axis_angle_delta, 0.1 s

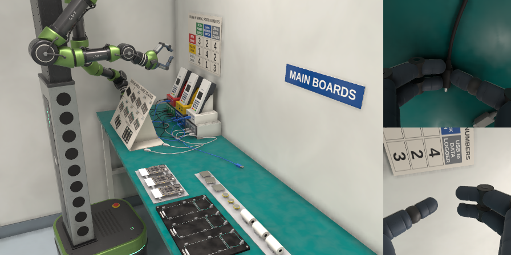R 388 -231 1263, 98 -4 20, -20 1 98, 21, tips 0 -20 129, 12 18 131, -12 19 131. L 334 298 800, 0 5 -100, 22 -97 -5, 6, tips 0 12 129, 12 -10 130, -12 -11 130. Base. Camera -409 -1707 1557, 48 79 -38, 85 -52 0

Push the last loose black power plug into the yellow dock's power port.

right position: 0.0 0.0 0.0; rotation: -0.19 -0.98 0.00 0.1; gripper: 2.1; thumb: 0.0 -0.1 0.0; index: 0.0 0.0 0.0; middle: 0.0 0.0 0.0
left position: 0.0 0.0 0.0; gripper: 0.0; thumb: 0.0 -0.3 -0.1; index: 0.0 0.2 -0.1; middle: 0.0 0.3 -0.1
base: 0.0 0.0 0.0
